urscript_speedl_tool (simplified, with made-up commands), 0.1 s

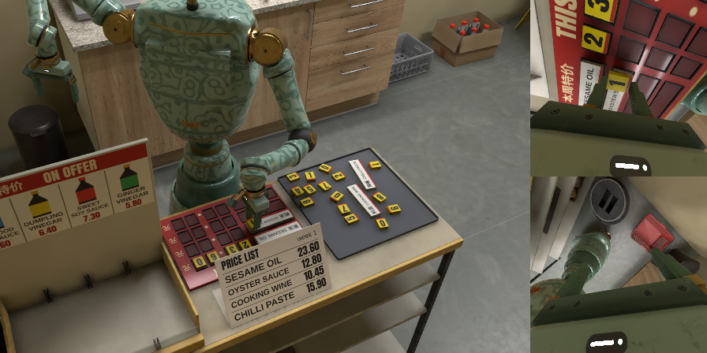R -627 1040 1479, 0 100 0, -97 0 22, 110. L -3 1280 1182, 1 100 0, -50 0 87, 39. Base. Camera 2140, 2 68 73, 100 -3 0

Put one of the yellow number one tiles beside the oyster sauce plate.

right: speedl(in_tool([0.000, 0.000, 0.000, 0.00, 0.00, 0.00]), a=5)
right: rq_move(0)
left: speedl(in_tool([0.117, 0.012, 0.019, -0.04, -0.02, 0.09]), a=5)
left: rq_move(254)
set_base([0.000, 0.000, 0.00])
